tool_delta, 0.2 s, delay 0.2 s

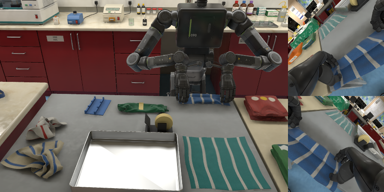R 222 704 1176, 0 100 0, 3 0 -100, 46, tips 15 16 124, 21 76 125, 4 76 125, -12 78 122, -28 80 109. L 433 703 1166, 0 100 0, 10 0 99, 29, tips 15 -26 124, 21 -70 125, 4 -70 124, -13 -71 122, -28 -73 110. Base. Camera 1520, 0 51 86, 100 0 0

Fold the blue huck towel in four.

R499505503500500500519t500490500i500512501m500511501r500506500l500505500 L499495502500500500522t499512500i500489500m500489501r500492500l500492500 B500500500
